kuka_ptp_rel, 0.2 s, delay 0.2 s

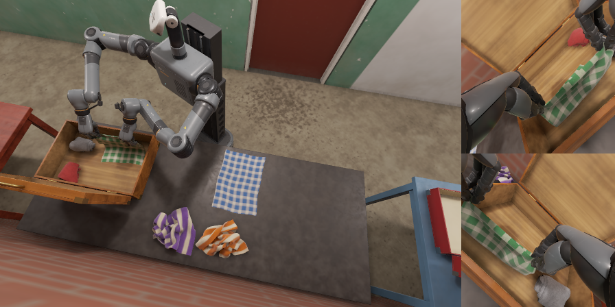R joints 44 83 -51 121 76 -45 14, 560 -221 922, 0 0 -100, 79 62 1, 0, tips 17 39 124, 24 51 125, 6 50 125, -13 47 121. L joints 79 34 -84 122 47 -101 122, 467 -51 922, 0 -1 -100, -95 -31 0, 0, tips 14 -40 124, 24 -52 125, 6 -51 125, -13 -48 121. Torso joints 618. Base. Camera 565 682 1999, -32 -22 -92, -62 79 3

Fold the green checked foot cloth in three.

R: PTP_REL {A1 -1.97, A2 1.43, A3 -0.24, A4 1.21, A5 -1.08, A6 1.93, A7 0.26}
L: PTP_REL {A1 -0.70, A2 -1.56, A3 -1.21, A4 -0.18, A5 -1.09, A6 -0.40, A7 1.51}
